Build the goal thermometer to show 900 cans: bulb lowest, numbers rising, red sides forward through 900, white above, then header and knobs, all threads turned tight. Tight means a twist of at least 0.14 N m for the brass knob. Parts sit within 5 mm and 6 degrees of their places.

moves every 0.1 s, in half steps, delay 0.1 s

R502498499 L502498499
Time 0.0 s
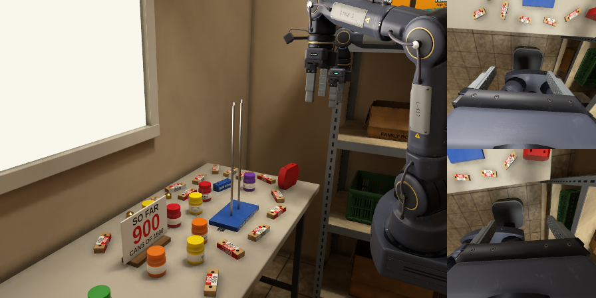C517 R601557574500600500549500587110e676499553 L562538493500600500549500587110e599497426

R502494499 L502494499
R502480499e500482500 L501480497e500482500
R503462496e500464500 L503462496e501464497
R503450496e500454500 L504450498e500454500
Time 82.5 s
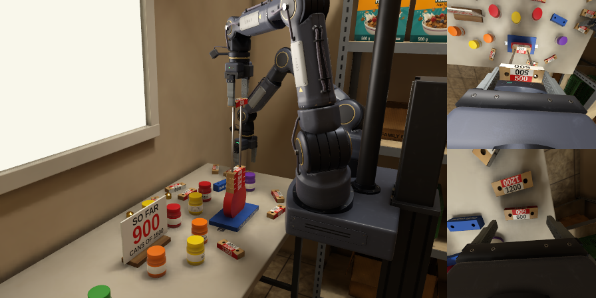C517 R525640640500600500569500573107e563520608 L511552544501600500546500589089e546481474

hold
hold
R499514498 L500508496502500504500
R499530498 L500516496504500509500
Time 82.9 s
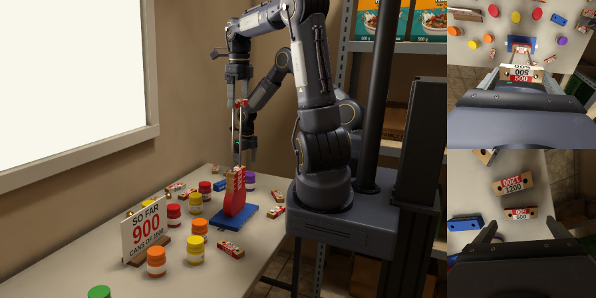C517 R525640640500600500569500573107e563520608 L511552544500600500546500589089e546481474

R501546497 L501524497510500517500
R501550497 L499528498514500527500
R501544497 L499530498517500532500
R499532498500500500477 L499530498517500534500
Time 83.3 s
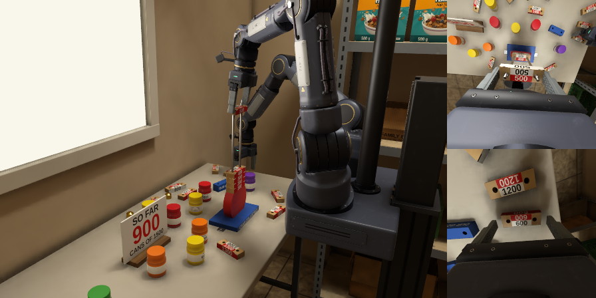C517 R525650640500600500569500573107e560527610 L511558544485599508546500589089e548480470

R501518497 L499530498517500532500
L499530498516500530500
R500498500 L499532498514500527500e529498496
L499536498512502521500
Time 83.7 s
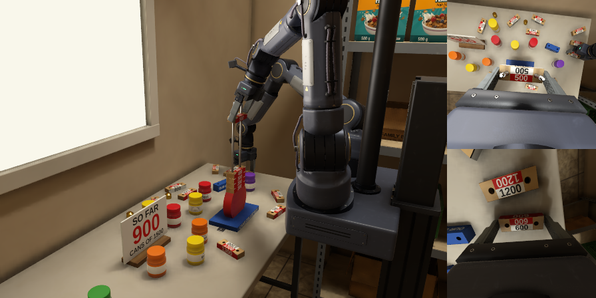C517 R525653640500600500569500573091e559530611 L511565544463591519546500589089e553479465

L501546497503502507500
L501554497498500495500
L501560497497500493500
L501562497498500496500
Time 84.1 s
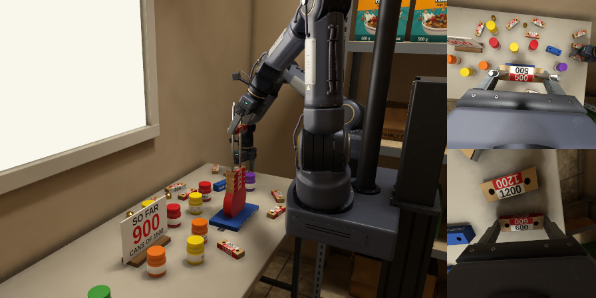C517 R525653640500600500569500573089e559530611 L511575544459589521546500589089e556479469

L501564497
L501564497
L502564495
L503564497
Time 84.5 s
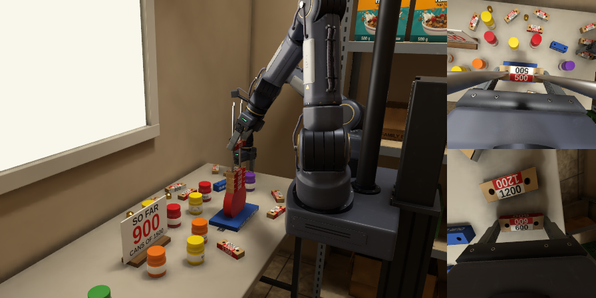C517 R525653640500600500569500573089e559530611 L511589544460589520546500589089e557481480

L503562497
L501558497
L501548497
L501540497
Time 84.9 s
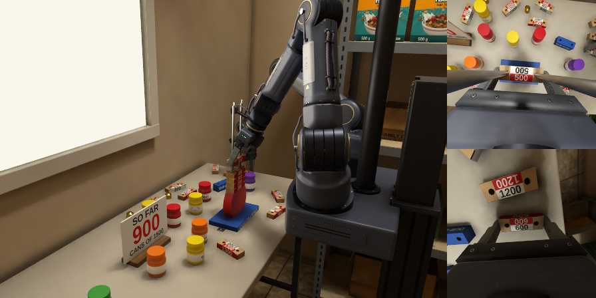C517 R525653640500600500569500573089e559530611 L511602544460589520546500589089e560485493

L501528497
L501518497500500500518
L501508497
hold
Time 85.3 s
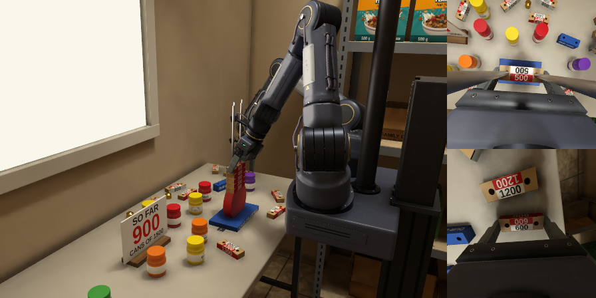C517 R525653640500600500569500573089e559530611 L511608544460589520546500589089e562489501

L501502497
hold
hold
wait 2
R501490497 L509492491
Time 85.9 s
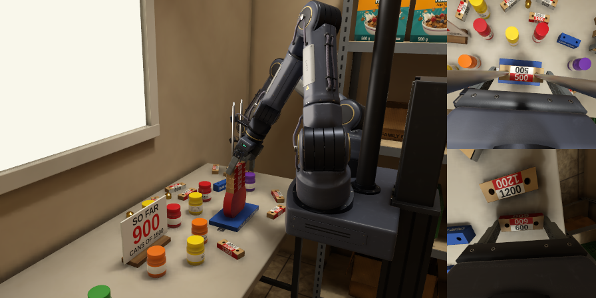C517 R525653640500600500569500573089e559530611 L511608544460589520546500589107e562489501

R501480497 L518486485
R500460496 L532474474
R501442493 L538466463
R501418488500496500500 L525462438499506498500
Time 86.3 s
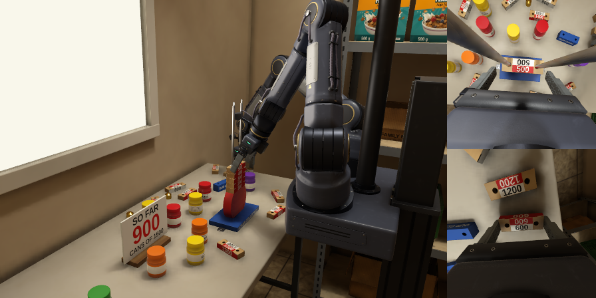C517 R525648640500600500569500573089e560527610 L515604541460589520546500589107e564487497

R498400486500488500500 L501468420497514493500
R497402479500476500500 L475486430492524486500
R496414476500466500500 L458504451487532482500e387494435
R496416477500462500500 L450510463485538481500e389506449
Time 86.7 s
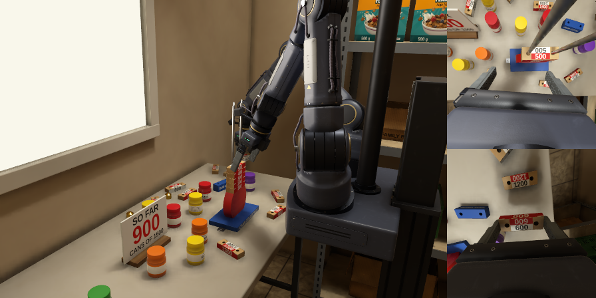C517 R524629637500600500559500581089e566514605 L514600527469593521557500582107e556480478

R497418473500454500500 L449510466483544481500e402514458
R499420468500448500500 L447508465479546483500e414520471
R497420464500442500500 L444510464477550482500e424524486
R494408457500434500500 L432510461469556481500
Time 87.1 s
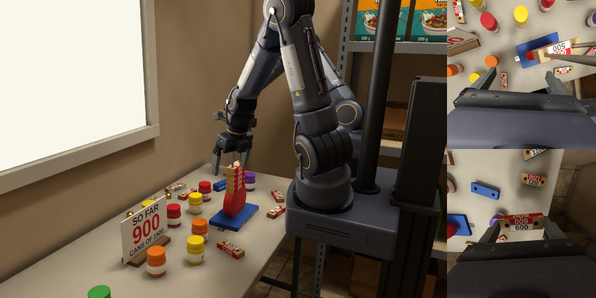C517 R524611631499600500527500596089e574504600 L503602520488598515580501560107e536482468

R493406450499428498500 L421508457469564485500
R492404444499426498500 L409504458481570493500
R492402438500424500500 L400504459493574499500
R493406435500424500500 L398502463498576501500
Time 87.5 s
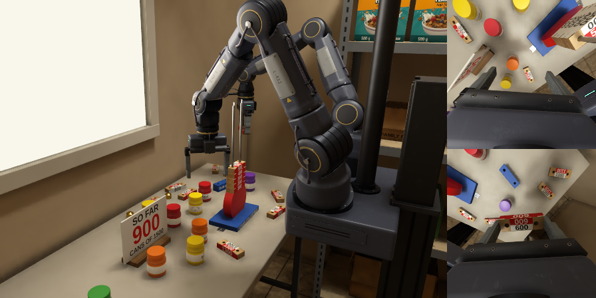C517 R522592621500600500475500597089e583495595 L485603512501600501599499517107e521489468

R492406433500422500500 L394500464498578501500
R489410432500422500500 L393498467501578502500
R490410428500422500500 L393498467501578502500
R491416427499426498500 L393496467501572502500
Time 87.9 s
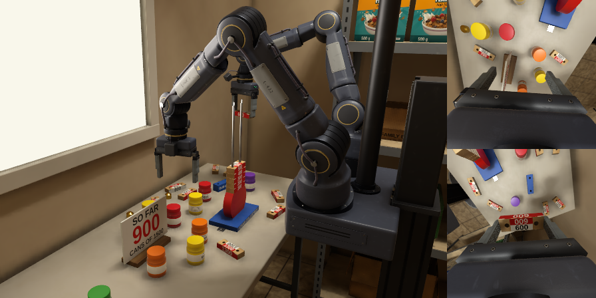C517 R519572607500600500427499568089e592489589 L463603505501600500592499462107e509496463

R490414423500424500500 L386496466501566502500
R490418423500424500500 L384500467500542500500
R491420421500424500500 L389504467500520500500
R489424417499424498500 L402508472
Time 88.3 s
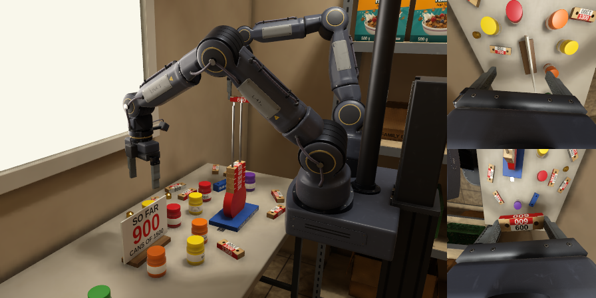C517 R517555591500600501402500519089e595487585 L438603498501600500571499429107e498506460

R489428413500422500500 L419512477
R489436408500422500500 L448516486
R492448405500426500500 L474514492
R491466397498424501500 L490506498
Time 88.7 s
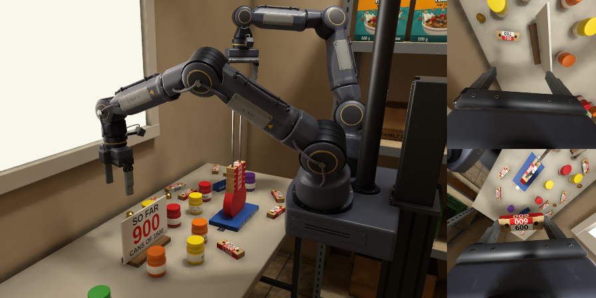C517 R514540572500600501407500463089e593486583 L423607494501600500570499428107e489518462

R488482387498424501500
R488492380499428498500
R489496378500438500500
R488498385500458500500 L502498499
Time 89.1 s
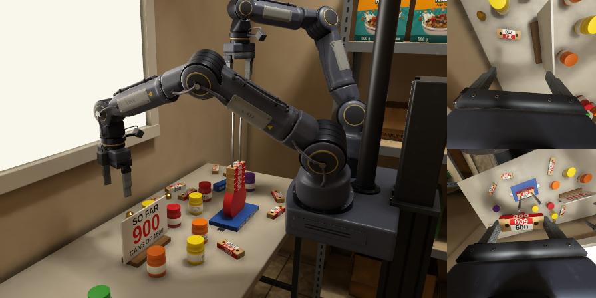C517 R511537544500600501444501417089e581487578 L422607493501600500570500428107e488520462

R490496395498476501500
R490496415498490501500
R494496439
R498498461
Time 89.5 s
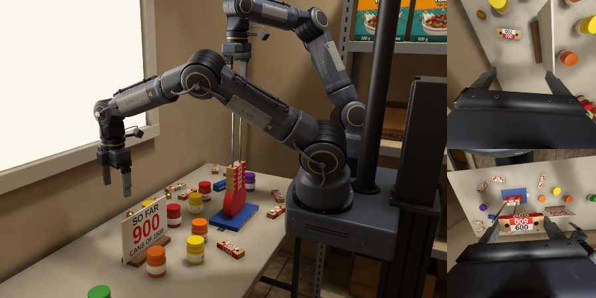C517 R508536525500600500454500411089e572489570 L422607493501600500570500428107e488520462

R502498479
R501498493
hold
hold
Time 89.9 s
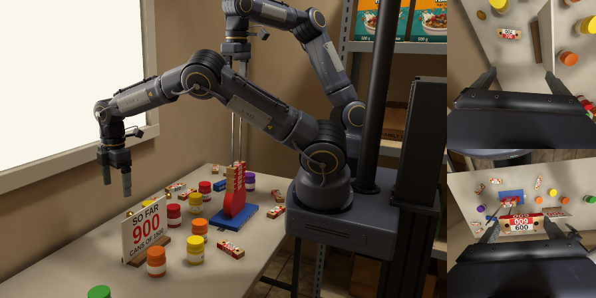C517 R508536523500600500454500411089e570489569 L422607493501600500570500428107e488520462

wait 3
R505498502 L503498503
R506498504 L504496505
hold
hold
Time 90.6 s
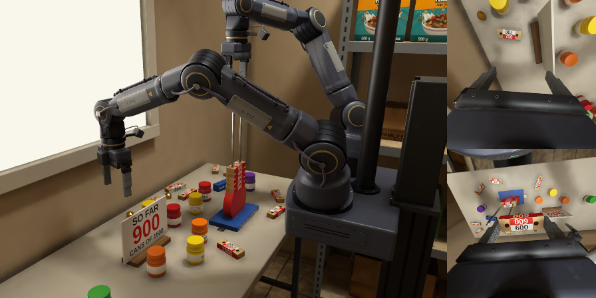C517 R508536523500600500454500411089e571489569 L422607494501600500570500428107e488519462

R503500501 L503498501
hold
B501497500
B505486500
B510470500
B514459500
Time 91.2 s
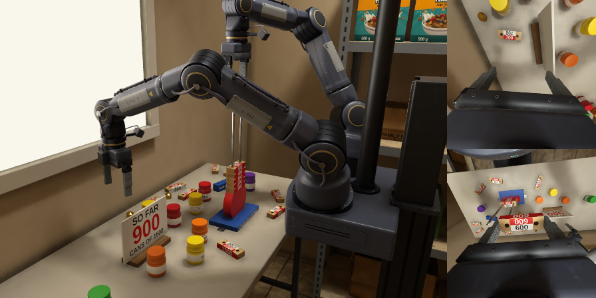C517 R508536524500600501454501411089e571489571 L423607495501600501570500428107e489519465

B515457499
B513464499
B508479500
hold
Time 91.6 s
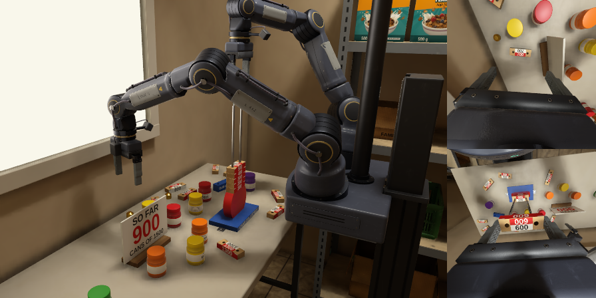C517 R511536545500600500453500412089e574489589 L426607515501600500569499428107e491519483

hold
hold
hold
hold
